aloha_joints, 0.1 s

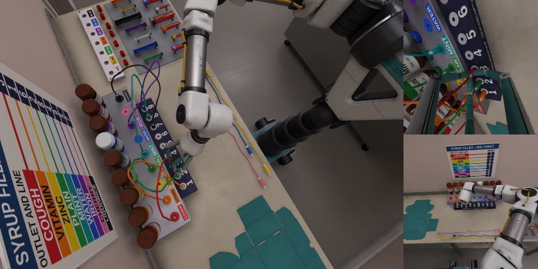R joints 95 42 -106 102 -119 58 122, 640 -111 74, 54 8 -84, -55 79 -27, 6, tips 0 -8 198, 13 6 198, -6 0 198. Torso joints 392. Base. Camera 624 -16 784, -18 -20 -96, -88 48 7
[1.659, 0.731, -1.848, 1.772, -2.084, 1.010, 2.136, 0.03, 0.000, -0.008, 0.198, 0.013, 0.006, 0.198, -0.006, 0.000, 0.198, 0.392, 0.000, 0.000, 0.000]

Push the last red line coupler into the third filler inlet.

[1.651, 0.727, -1.852, 1.762, -2.074, 1.010, 2.128, 0.13, 0.000, 0.013, 0.190, -0.014, -0.008, 0.186, 0.021, -0.012, 0.185, 0.392, 0.000, 0.000, 0.000]
